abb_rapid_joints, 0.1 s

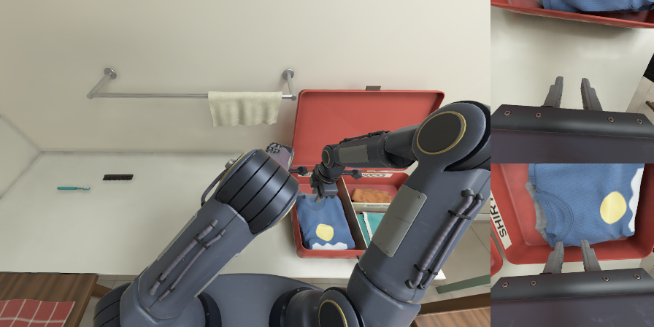R joints 1 33 -9 107 -24 39 -80, 444 -267 162, 1 0 -100, -100 -1 -1, 28. L joints -63 68 -41 84 28 52 109, 442 -100 162, 0 0 -100, -100 -1 0, 28. Torso joints 591. Base. Head 0 50. Camera 50 -2 820, 64 0 -77, 0 -100 0
T_ROB_R: MoveAbsJ [0.5,33.1,-9.2,107.2,-24.0,39.0,-80.0], vmax, fine, tool0;
T_ROB_R: g_MoveTo 27.8;
T_ROB_L: MoveAbsJ [-62.6,68.2,-41.0,84.0,28.5,52.4,109.4], vmax, fine, tool0;
T_ROB_L: g_MoveTo 28.4;
Set_torso [590.8];
Set_base [0.0,0.0,0.0];
Set_head [0.0,50.1];

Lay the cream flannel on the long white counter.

T_ROB_R: MoveAbsJ [-0.1,31.9,-9.1,107.7,-24.0,39.6,-79.6], vmax, fine, tool0;
T_ROB_L: MoveAbsJ [-63.4,66.9,-41.7,85.3,28.0,51.7,109.2], vmax, fine, tool0;
Set_base [0.0,0.2,0.0];
Set_head [-0.2,50.0];
